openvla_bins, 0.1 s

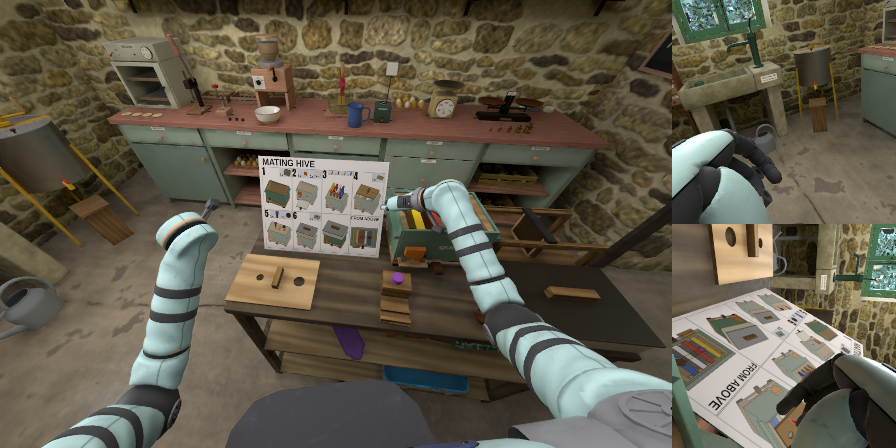R 174 -52 712, 4 1 100, -100 -4 4, 21, tips 13 16 104, 13 63 105, 5 36 62. L -355 34 577, -1 18 98, 99 10 -1, 23, tips 14 -14 91, 14 -64 91, 5 -36 62. Base. Head -6 45. Camera 1566, 0 -71 -71

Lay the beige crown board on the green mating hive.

112 137 129 128 128 128 68 128 128 128 128 128 128 128 128 128 128 128 128 128 128 128 75 128 128 128 128 128 128 128 128 128 128 128 128 128 128
